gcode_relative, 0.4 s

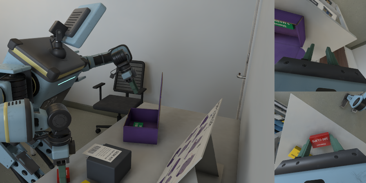R 373 -415 16, 1 0 -100, -51 86 0, 59. L 491 198 146, 46 5 -88, -10 100 0, 40. Base. Camera 733 -1002 510, -18 94 -29, 98 20 4

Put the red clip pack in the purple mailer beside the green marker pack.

T1 G91 G1 X-2.7 Y3.9 Z38.5 A0.0 B0.0 C0.0 S54.4
